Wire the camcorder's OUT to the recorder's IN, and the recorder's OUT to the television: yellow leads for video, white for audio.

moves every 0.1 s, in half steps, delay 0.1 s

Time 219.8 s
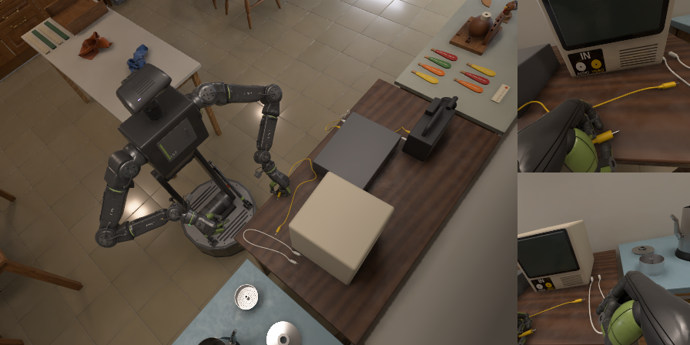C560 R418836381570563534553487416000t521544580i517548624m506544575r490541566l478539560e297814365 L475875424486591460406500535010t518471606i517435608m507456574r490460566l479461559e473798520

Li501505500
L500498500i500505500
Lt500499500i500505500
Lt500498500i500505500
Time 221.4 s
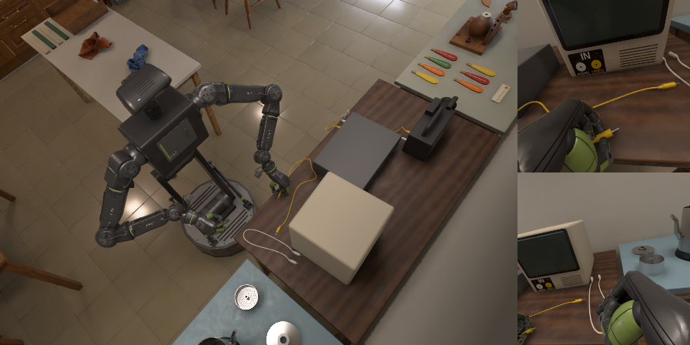C560 R418836381570563534553487416000t521544580i517548624m506544575r490541566l478539560e297814365 L475875424486591460406500535000t518463605i519444607m507456565r491459557l479460552e473798519

L498482502m500499498r499499499l500499499
L500468502
L499458504500498502500
L497450520498494502500r500498499l500499499
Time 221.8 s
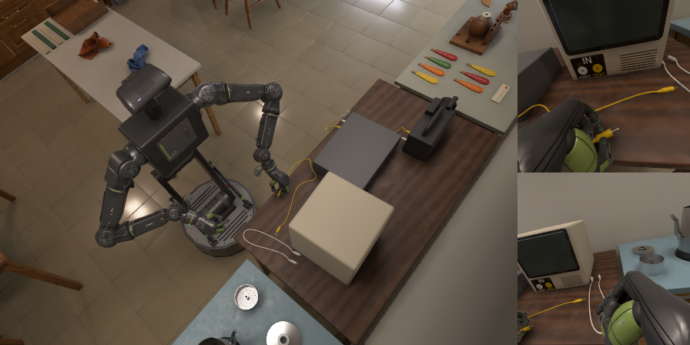C560 R418836381570563534553487416000t521544580i517548624m506544575r490541566l478539560e297814365 L475869425485591460406500534000t518463605i519443607m507455563r490458557l478459551e474796521

L497446544498488500500
L495450574496482501500
L492456596493476503500
L496462609494470501500
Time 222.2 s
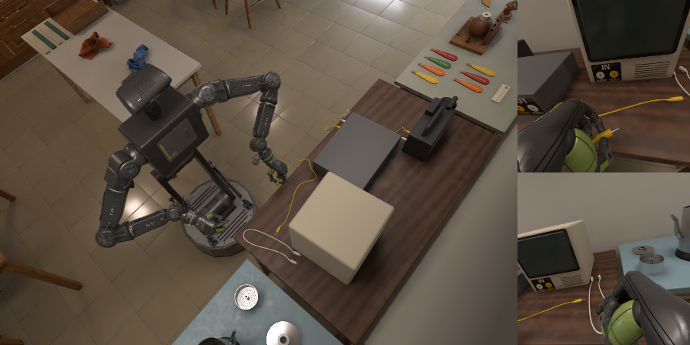C560 R418836381570563534553487416000t521544580i517548624m506544575r490541566l478539560e297814365 L474858440490589456402500521000t518463605i519443607m507455563r490457556l478458550e471787535

L502466609496466501500
L513470605498462502500
L521474604500458500500
L527478603500456500500
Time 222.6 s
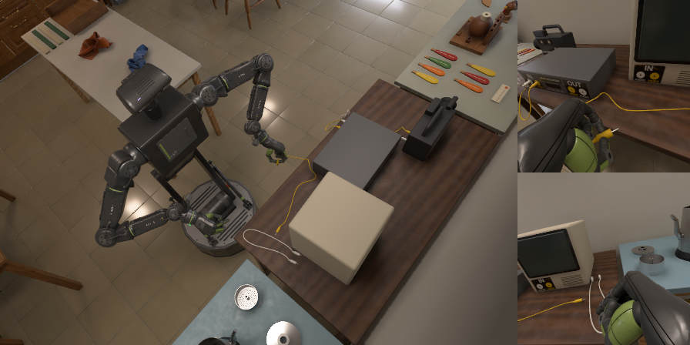C560 R418836381570563534553487416000t521544580i517548624m506544575r490541566l478539560e297814365 L477852464503588453400500493000t517463605i519443607m507455563r490457556l478458550e465773549

L531478606500454500500
L535482602502454500500
L544486598504452501500
L563496580506452503500
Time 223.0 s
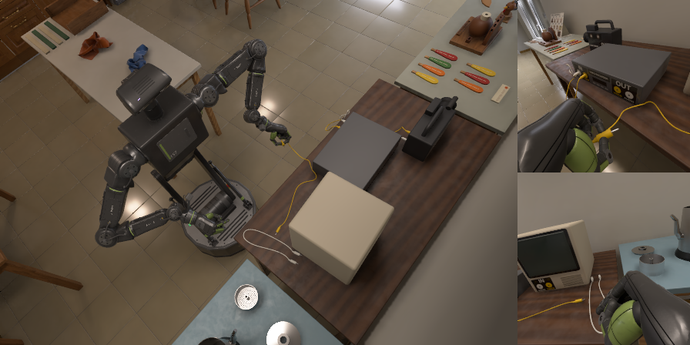C560 R418836381570563534553486416000t521544580i517548624m506544575r490541566l478539560e297814365 L486848487519588457409500458000t517463605i519443607m507455563r490457556l478458550e459760555

L582508559508454503500
L595518540509456505500
L599526525509458507500
L588534491509468507500
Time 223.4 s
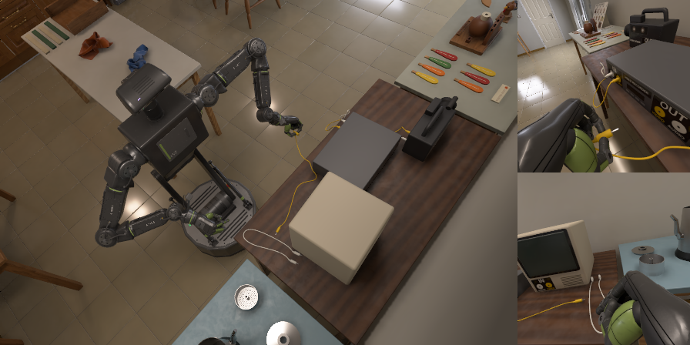C560 R418836381570563534553486416000t521544580i517548624m506544575r490541566l478539560e297814365 L507852497528591470429499430000t517463605i519443607m507455563r490457556l478458550e462764553

L570542450507482505500e545580442
L554546435506492503500e545574432
L543544442504498503500
L530538460
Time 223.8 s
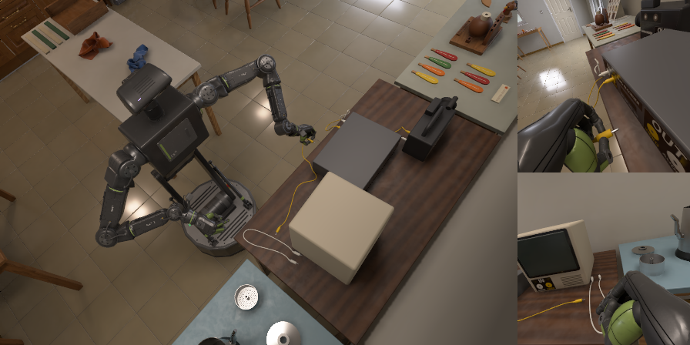C560 R418836381570563534553487416000t521544580i517548624m506544575r490541566l478539560e297814365 L521862486527594477435499424000t517463605i519443608m507455563r490457556l478458550e470779540

L522528475
L512516488500500498500
hold
hold
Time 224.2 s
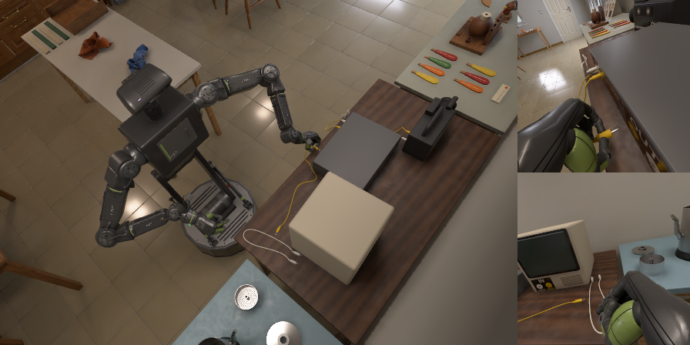C560 R418836381570563534553487416000t521544580i517548624m506544575r490541566l478539560e297814365 L524867483527594477435500424000t517463605i519443608m507455563r490457556l478458550e472784536

hold
hold
L498498500
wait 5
L498496498
L499496494
L499496490502500500500
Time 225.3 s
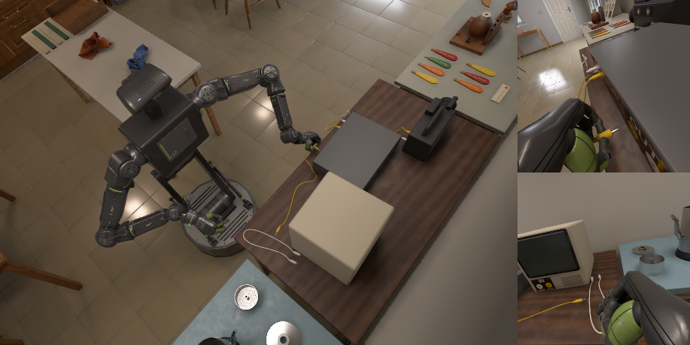C560 R418836381570563534553487416000t521544580i517548624m506544575r490541566l478539560e297814365 L524867482527593477435500424000t517463605i519443608m507455563r490457556l478458550e472784535

L498496490
L498496490502500502500
L499496490
L502496488
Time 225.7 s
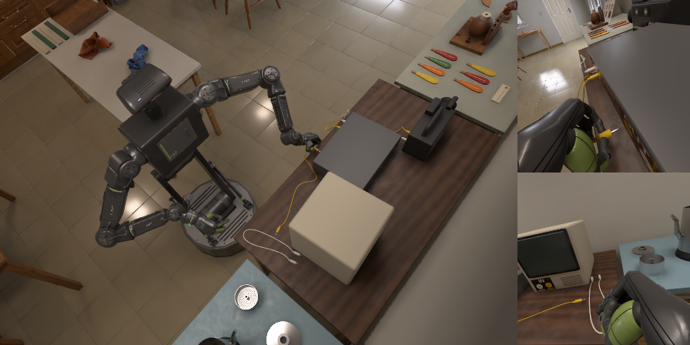C560 R418836381570563534553487416000t521544580i517548624m506544575r490541566l478539560e297814365 L524867480526594478435500424000t517463605i519443608m507455563r490457556l478458550e473785533

L504498488
L505498493
L505496495
L503496494t505475482i506526478
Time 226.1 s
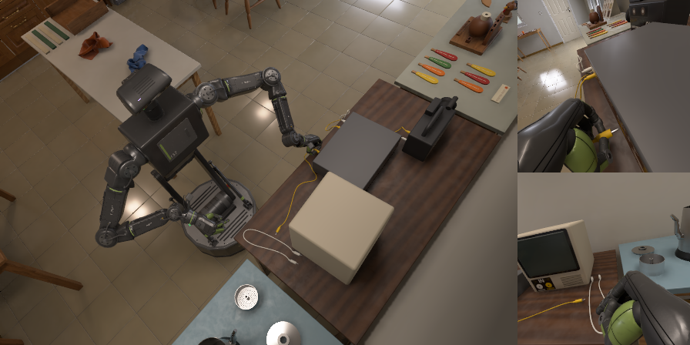C560 R418836381570563534553487416000t521544580i517548624m506544575r490541566l478539560e297814365 L526867478526594478435500424000t517463605i519443608m507455563r490457556l478458550e473786532

L503496494
L505496497
L505496495
hold
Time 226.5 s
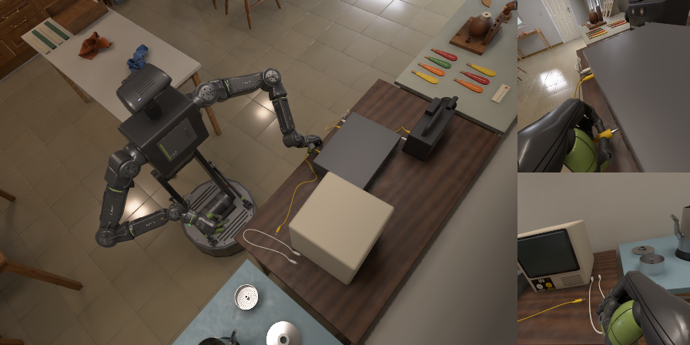C560 R418836381570563534553487416000t521544580i517548624m506544575r490541566l478539560e297814365 L526867477525594478435500424000t518463605i519443608m507455563r490457556l478458550e474786531

hold
hold
hold
L503494494500498500500
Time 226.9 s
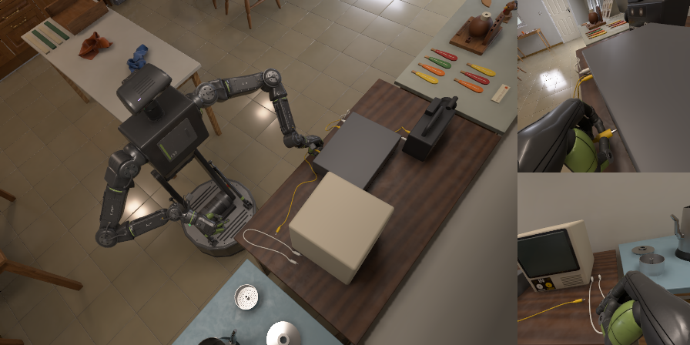C560 R418836381570563534553487416000t521544580i517548624m506544575r490541566l478539560e297814365 L527867477525594478435500424000t518463605i519443608m507455563r490457556l478458550e474786531

L505494491500496500500
L508494487500494500500
L510494485500494500500
L513492484498496498500
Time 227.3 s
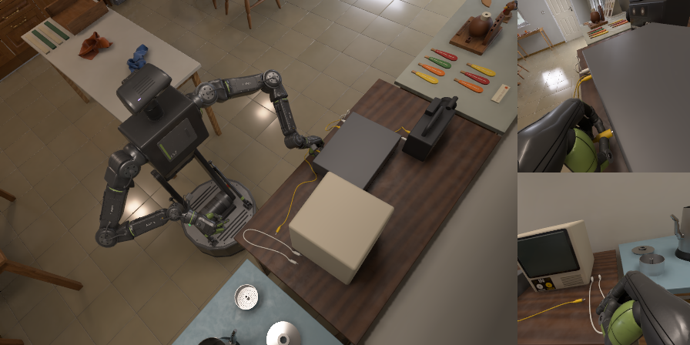C560 R418836381570563534553486416000t521544580i517548624m506544575r490541566l478539560e297814365 L528867476526594479438500421000t518463605i519443608m507455563r490457556l478458550e474788528

L513492484498496498500
hold
L508492487
hold
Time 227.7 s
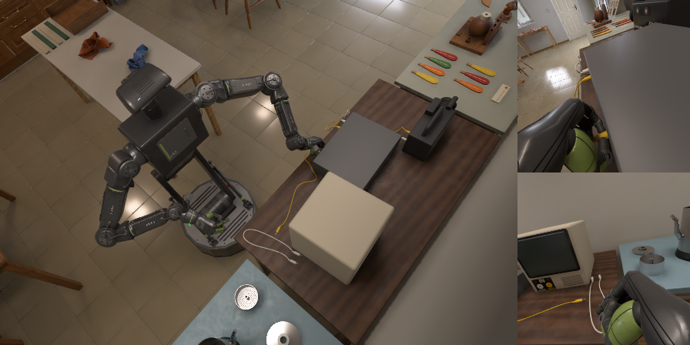C560 R418836382570563534553486416000t521544580i517548624m506544575r490541566l478539560e297814365 L529866475526594480440500420000t517463605i519443608m507455563r490457556l478458550e475789527

hold
hold
hold
hold
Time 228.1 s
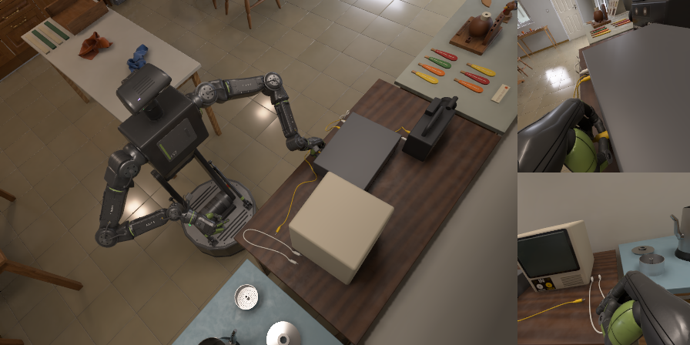C560 R418836381570563534553487416000t521544580i517548624m506544575r490541566l478539560e297814365 L529866474526594480440500420000t517463605i519443608m507455563r490457556l478458550e475789526

hold
hold
Lt506476484i507525479
L500494498t503488493i503514491
L498494502t500501500i500501500
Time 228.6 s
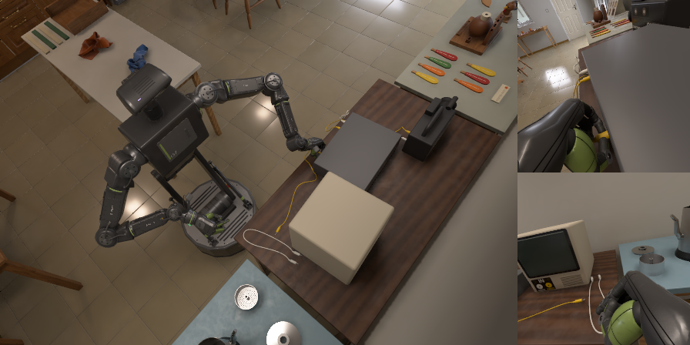C560 R418836381570563534553487416000t521544580i517548624m506544575r490541566l478539560e297814365 L529866474527594479440500420000t517464606i519444608m507455563r490457556l478458550e475789526

Lt500502500i500498500
Lt499504500i499495500
Lt500507500i499492499m500501503r500502502l500501502
L495494503t500507501i499493500m500500506r500501504l500501503
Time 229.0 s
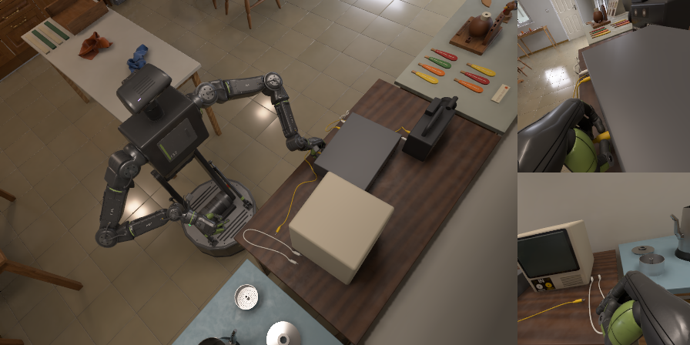C560 R418836381570563534553487416000t521544580i517548624m506544575r490541566l478539560e297814365 L529866474527594479440500420007t517469606i518438608m507456564r490457556l478458551e475788527

L489476508t501503500i500496500m500500506r500503504l501502506
L482454513i500499500m499500506r500501505l501501503
L465432515497506495500m499501505r500500504l500500502
L448422510493516491500r500500504l500500502
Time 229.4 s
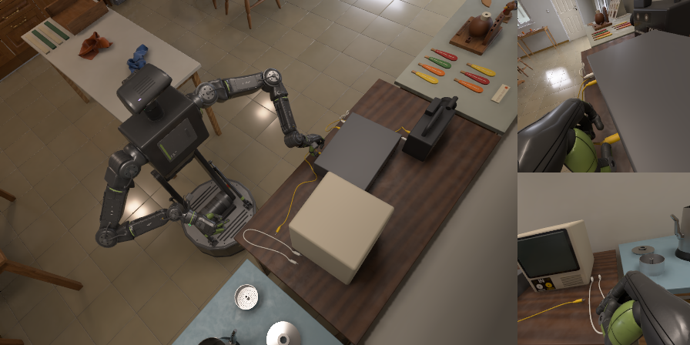C560 R418836381570563534553487416000t521544580i517548624m506544575r490541566l478539560e297814365 L525857476528593478439500421012t518472606i518435608m506456572r490459562l478460556e474783533

L432436482492530489500m500500502r500500502
L423456446491542491500r500500502
L421474421491548493500r500500502l500500502
L424486414491550495500m500500501e503504492
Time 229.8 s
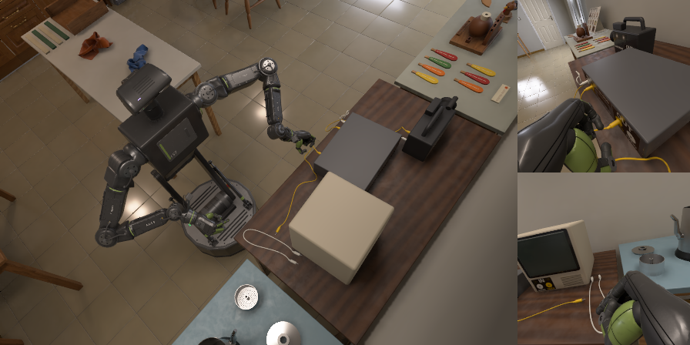C560 R418836381570563534553487416000t521544580i517548624m506544575r490541566l478539560e297814365 L510846466526589464418501442011t518472606i518434608m506456574r490459565l478460558e471779539

L426492410490550497500e506512485
L426490410490550497500l501501501e507518479
L426492410490548499500e510520475
L431496407490548499500e511524467
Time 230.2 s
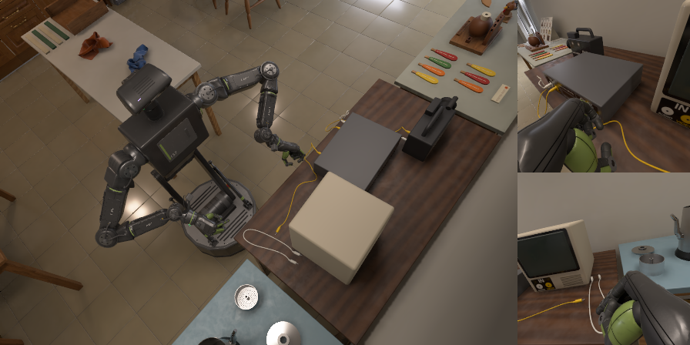C560 R418836381570563534553487416000t521544580i517548624m506544575r490541566l478539560e297814365 L493845445512586450403500476011t518472606i518434608m506457574r490460566l479461560e473782535

L444508401492546499500e513532453
L459520395496542499500e515540440
L466526390496542501500e516536432
L470528390496540501500
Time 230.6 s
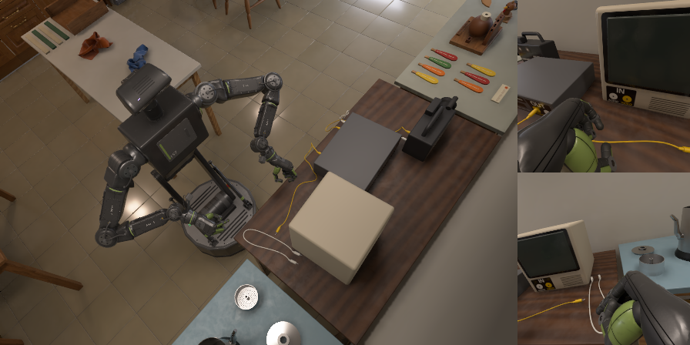C560 R418836381570563534553487416000t521544580i517548624m506544575r490541566l478539560e297814365 L482849421494584446401500510011t518472606i518434608m506457574r490460566l479461560e476790522

L472528391496540499500
L470530390496540501500
L470530390496540501500e505520412
L473530397498536502500e503512411
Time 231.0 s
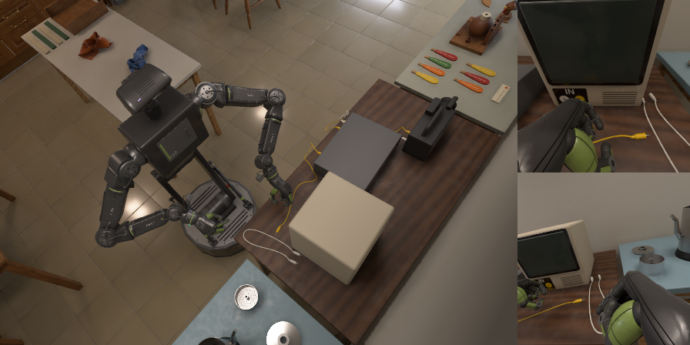C560 R418836381570563534553487416000t521544580i517548624m506544575r490541566l478539560e297814365 L475856397477582448408500540011t518472606i518434608m506457574r490460566l479461560e477796504

L480540418498528500500e495516424
L488552448498518500500e488522446
L494552475498510502500
L499542496
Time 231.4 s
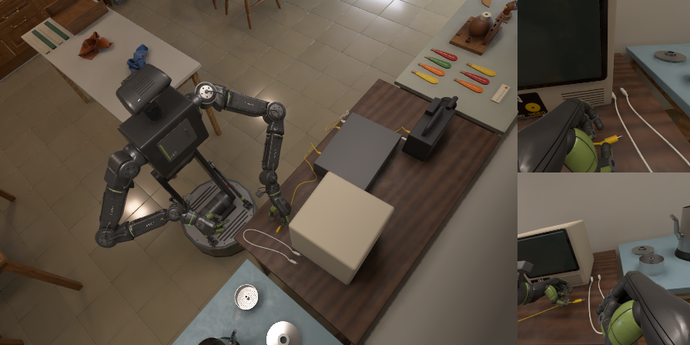C560 R418836381570563534553487416000t521544580i517548624m506544575r490541566l478539560e297813365 L471866383468582452416500555011t518472606i518434608m506457574r490460566l479461560e476801491

L501522504
hold
hold
hold
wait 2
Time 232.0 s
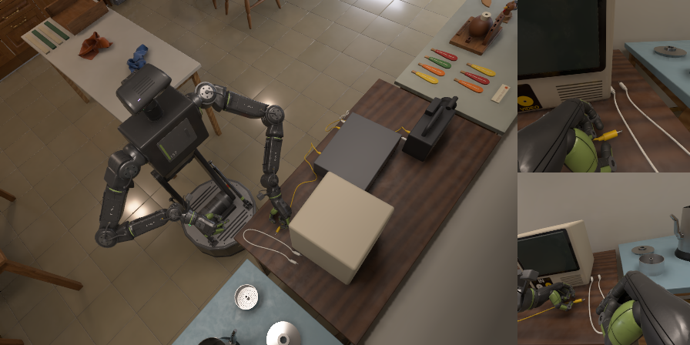C560 R418836381570563534553487416000t521544580i517548624m506544575r490541566l478539560e297813365 L471869384468582452416500554011t518472606i518434608m506457574r490460566l479461560e474803491

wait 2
L500498500
L501500496500498498500
L499502492
L499504492500498500500
L499504490500498500500
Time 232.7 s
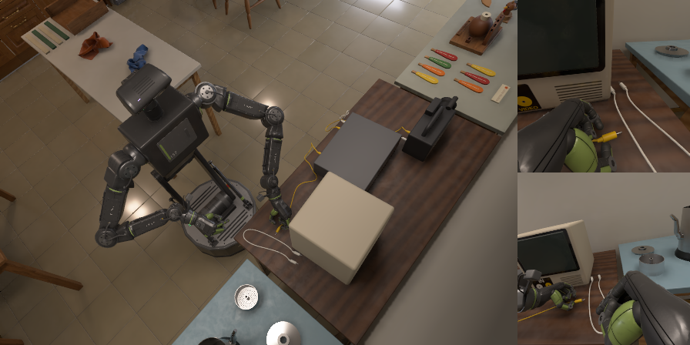C560 R418836381570563534553487416000t521544580i517548624m506544575r490541566l478539560e297813365 L472870382469582451415500553011t518472606i518434608m506457574r490460566l479461560e474803489

L499504492500498500500
L499504494500498500500
L499504494500498500500
L499504494500498498500
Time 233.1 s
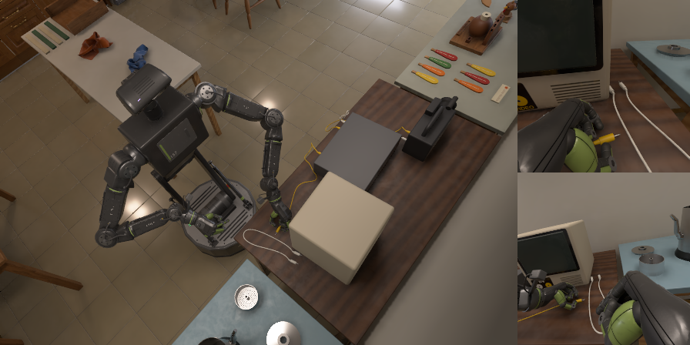C560 R418836381570563534553487416000t521544580i517548624m506544575r490541566l478539560e297813365 L472872380470582451415500552011t518472606i518434608m506457574r490460566l479461560e473805487

L500506498
L500508500
L498508502
L498506502
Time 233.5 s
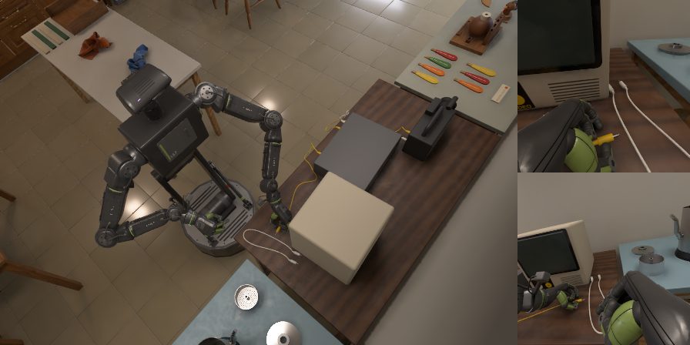C560 R418836381570563534553487416000t521544580i517548624m506544575r490541566l478539560e297813365 L472874379471582451414500552011t518472606i518434608m506457574r490460566l479461560e472806486

L500504502
L500504502
L500504502
L500498502
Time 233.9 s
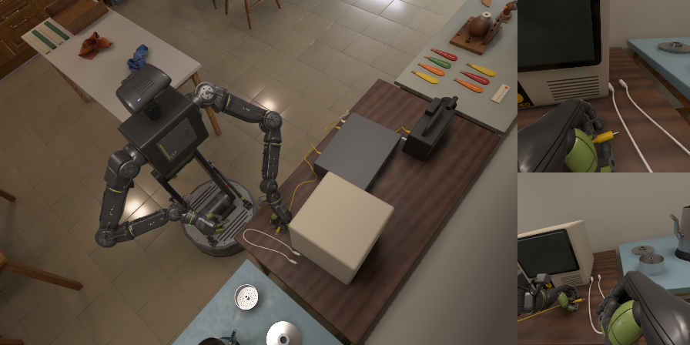C560 R418836381570563534553487416000t521544580i517548624m506544575r490541566l478539560e297813365 L472874379471582451414501552011t518472606i518434608m506457574r490460566l479461559e471807486

hold
hold
hold
hold
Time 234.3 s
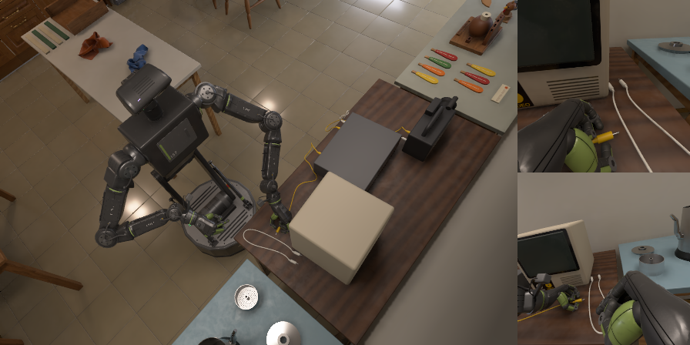C560 R418836381570563534553487416000t521544580i517548624m506544575r490541566l478539560e297813365 L472874379471582451414500552011t518472606i518434608m506457574r490460566l479461560e471807486

hold
hold
hold
L500498502500500502500t500495500i500505500
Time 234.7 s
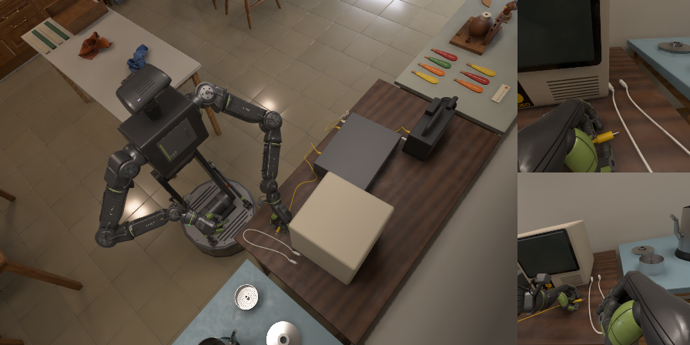C560 R418836381570563534553487416000t521544580i517548624m506544575r490541566l478539560e297813365 L472874379471582451414500552011t518472606i518434608m506457574r490460566l479461560e471807486

hold
Li501505500
Li501505500
Lt500499500i501505500
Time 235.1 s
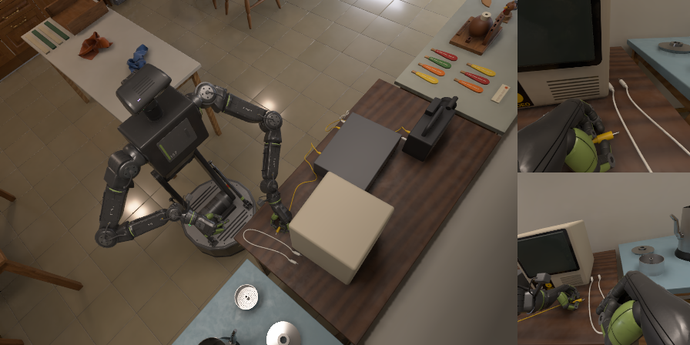C560 R418836381570563534553487416000t521544580i517548624m506544575r490541566l478539560e297813365 L472874379470582451414500552004t518467606i518440608m506457574r490460566l479461560e471806486

Lt500498500i500505500
Lt500497500i500505500
Lt501492496i502509495m500500499r500500499l500500499
L498500502t502482489i504517488m500500497r500500497l500500498
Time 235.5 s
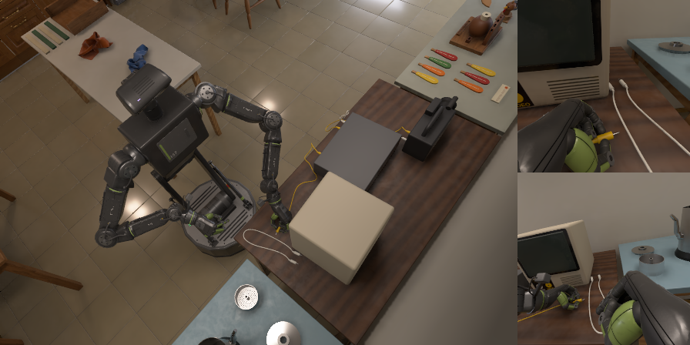C560 R418836381570563534553487416000t521544580i517548624m506544575r490541566l478539560e297813365 L472874379470582451414500552000t518466606i519444609m506457574r490460566l479461559e472806486

Lt503476484i505522482l501500497
Lt503479487i504520485m500500497r500500497
Lt503476484i505523482m500500497r500500497l501500497
Lt504474482i506525480m500500497r500500497
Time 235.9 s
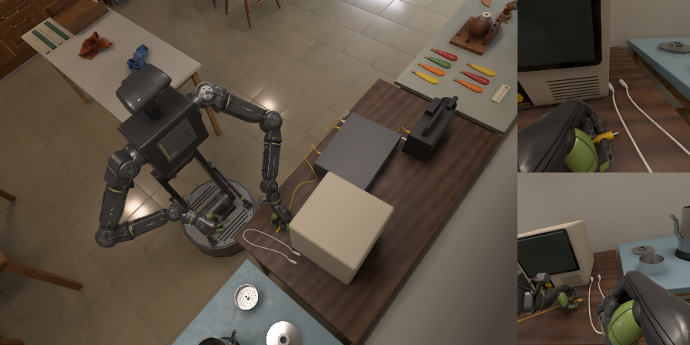C560 R418836381570563534553487416000t521544580i517548624m506544575r490541566l478539560e297813365 L472874379470582451414500552000t518465606i518444608m506456570r490460562l480461556e471806486

Lt503476484i505523482m500500497r500500497l500500498
Lt504474481i506525479m500500497r500500497l500500498
Lt504473480i506526478
Lt503479487i505519485m500500501r499500500l501500500
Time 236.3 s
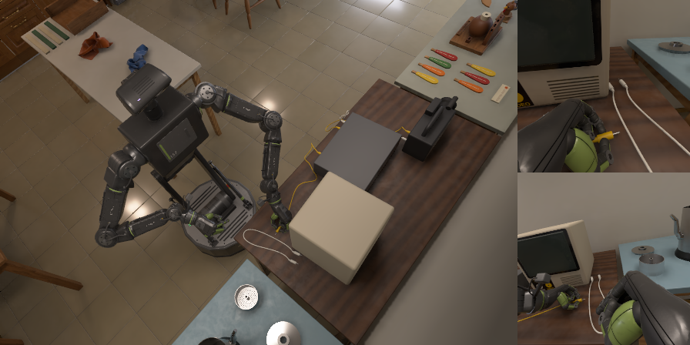C560 R418836381570563534553487416000t521544580i517548624m506544575r490541566l478539560e297813365 L472874379470582451414500552000t517464606i519444609m506456567r491460559l479461553e471806486

Lt501494496i501505495m500501503r500500502l500500502
Lt500505501i499493499m500500507r500500506l500499504
Lt500507501i499491499r500500505l500500504
Lt500508502i499491500m500499504l500500504
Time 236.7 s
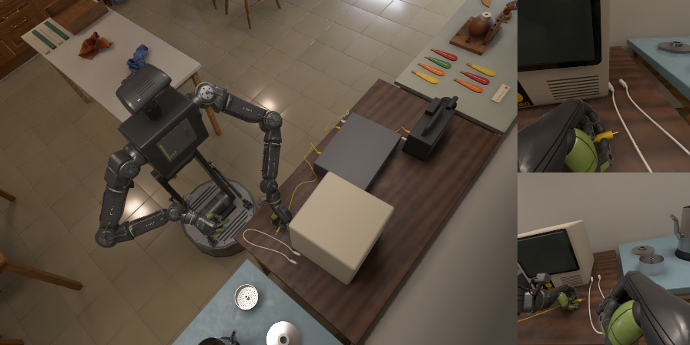C560 R418836381570563534553487416000t521544580i517548624m506544575r490541566l478539560e297813365 L472874379470582451414500552005t518468607i518438607m506457573r490460564l479461557e471807486

Lt500504500i500496500r500500503
Lt500500499i500500501m500500501l500500503
Li500501500r499499502
L500502500i500501500m500500501l500500502
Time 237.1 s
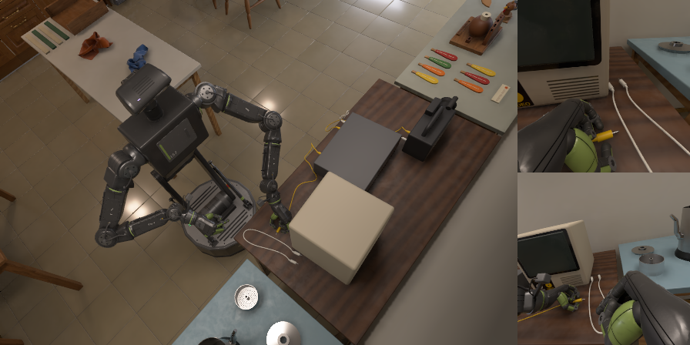C560 R418836381570563534553487416000t521544580i517548624m506544575r490541566l478539560e297813365 L471874379471582451414500551010t518471606i518435608m506457574r490460566l479461560e471807486

L500504500t500495500i500505500l500500501
L500504502l500499500
Li501505500r501500500l500500499
Li501505500
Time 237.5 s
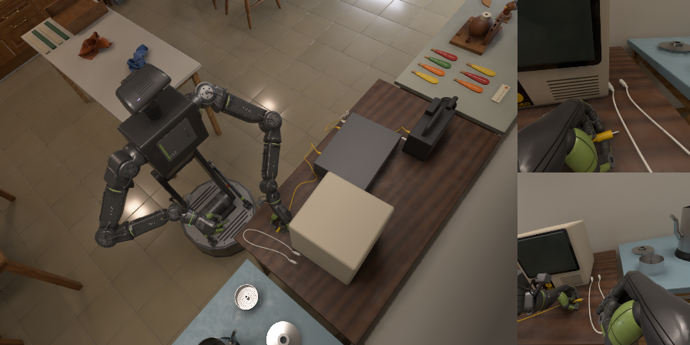C560 R418836381570563534553487416000t521544580i517548624m506544575r490541566l478539560e297813365 L472875379471582451414500551004t518467607i518439608m506457574r490460566l479461559e471807486

Lt500499500i501505500
Lt500498500i500503500
Lt501491495i502511494m500500499r500500499
Lt502480487i504520485m500500497r500500497l500499498
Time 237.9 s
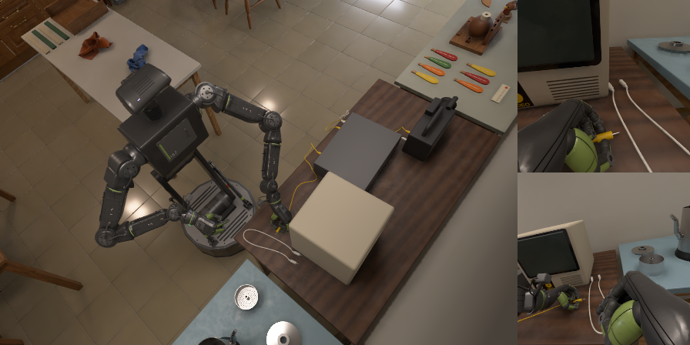C560 R418836381570563534553487416000t521544580i517548624m506544575r490541566l478539560e297813365 L472874379471582451414500552000t517465606i519443608m506457574r491460566l479461559e471807486

Lt504472479i506526477l501500497
Li506526478m500500497r500500497l501499497
Lm500500497r500500497
Lm500500497r500500497l500500498
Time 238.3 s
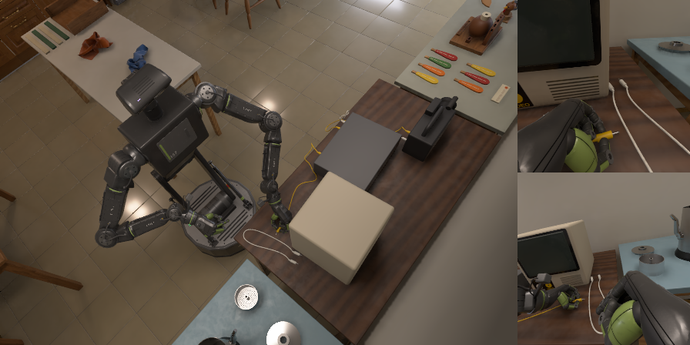C560 R418836381570563534553487416000t521544580i517548624m506544575r490541566l478539560e297813365 L472875379471582452414500552000t517464606i518443608m506456570r490460562l479460556e471807486

Lt505473479i507528477m500500497r500500497l500500498
hold
Lt505473479m500500497r500500497l500499498
L498492502
